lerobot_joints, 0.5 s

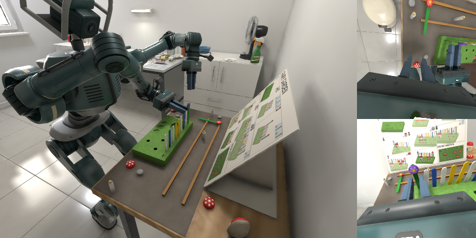R joints 119 -20 -117 109 -132 97 -46, 427 111 88, 96 0 -27, 1 -100 5, 16. L joints 134 69 -117 116 -64 82 -142, 396 261 131, 11 -26 -96, -14 -96 24, 24. Torso joints 234. Base. Camera 671 -448 432, -37 76 -54, 90 44 0
{"right_j1.pos": 119.5, "right_j2.pos": -20.4, "right_j3.pos": -117.1, "right_j4.pos": 108.6, "right_j5.pos": -131.7, "right_j6.pos": 96.6, "right_j7.pos": -46.2, "right_grip.pos": 15, "left_j1.pos": 133.6, "left_j2.pos": 68.5, "left_j3.pos": -116.6, "left_j4.pos": 116.0, "left_j5.pos": -63.9, "left_j6.pos": 81.6, "left_j7.pos": -142.2, "left_grip.pos": 22, "t1.pos": 233.9, "forward.pos": 0.0, "left.pos": 0.0, "turn_left.pos": 0.0}

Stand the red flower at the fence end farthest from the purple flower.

{"right_j1.pos": 123.9, "right_j2.pos": -9.2, "right_j3.pos": -109.4, "right_j4.pos": 120.4, "right_j5.pos": -125.9, "right_j6.pos": 95.5, "right_j7.pos": -49.1, "right_grip.pos": 22, "left_j1.pos": 133.6, "left_j2.pos": 68.4, "left_j3.pos": -116.6, "left_j4.pos": 115.9, "left_j5.pos": -63.9, "left_j6.pos": 81.6, "left_j7.pos": -142.1, "left_grip.pos": 22, "t1.pos": 233.9, "forward.pos": 0.0, "left.pos": 0.0, "turn_left.pos": 0.0}
